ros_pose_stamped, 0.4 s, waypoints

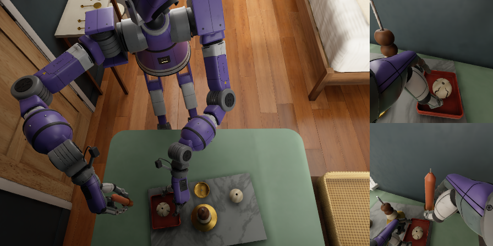R 630 -208 1076, 9 57 -82, 99 -16 -1, 12, tips 15 28 124, 16 65 125, 7 45 62, -11 43 56. L 624 -100 856, 18 -55 -81, -95 -31 0, 48, tips 15 -4 125, 15 -89 125, 6 -44 74, -10 -40 66. Base. Camera 813 16 1828, -48 1 -88, 19 98 -9
right_pose: {position: {x: 0.6303, y: -0.2081, z: 1.0760}, orientation: {x: -0.727, y: -0.618, z: -0.227, w: 0.196}}
right_gripper: {position: 0.0119}
right_thumb: {thumb_x: 0.0154, thumb_y: 0.0281, thumb_z: 0.1243}
right_index: {index_x: 0.0159, index_y: 0.0649, index_z: 0.1253}
right_middle: {middle_x: 0.0066, middle_y: 0.0451, middle_z: 0.0624}
right_ring: {ring_x: -0.0107, ring_y: 0.0426, ring_z: 0.0557}
left_pose: {position: {x: 0.6238, y: -0.0997, z: 0.8557}, orientation: {x: 0.771, y: -0.557, z: 0.249, w: 0.180}}
left_gripper: {position: 0.0476}
left_thumb: {thumb_x: 0.0149, thumb_y: -0.0038, thumb_z: 0.1246}
left_index: {index_x: 0.0152, index_y: -0.0892, index_z: 0.1253}
left_middle: {middle_x: 0.0061, middle_y: -0.0437, middle_z: 0.0739}
left_ring: {ring_x: -0.0100, ring_y: -0.0402, ring_z: 0.0656}
base: {forward: 0.0000, left: 0.0000, turn_left: 0.000}

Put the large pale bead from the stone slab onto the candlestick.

right_pose: {position: {x: 0.6301, y: -0.2079, z: 1.0764}, orientation: {x: -0.727, y: -0.618, z: -0.227, w: 0.196}}
right_gripper: {position: 0.0000}
right_thumb: {thumb_x: 0.0179, thumb_y: 0.0509, thumb_z: 0.1164}
right_index: {index_x: 0.0193, index_y: 0.0424, index_z: 0.1173}
right_ring: {ring_x: -0.0108, ring_y: 0.0427, ring_z: 0.0556}
left_pose: {position: {x: 0.5952, y: 0.0604, z: 0.8868}, orientation: {x: 0.832, y: -0.463, z: 0.266, w: 0.147}}
left_gripper: {position: 0.0489}
left_thumb: {thumb_x: 0.0150, thumb_y: -0.0028, thumb_z: 0.1245}
left_index: {index_x: 0.0152, index_y: -0.0899, index_z: 0.1253}
left_middle: {middle_x: 0.0061, middle_y: -0.0437, middle_z: 0.0740}
left_ring: {ring_x: -0.0101, ring_y: -0.0406, ring_z: 0.0652}
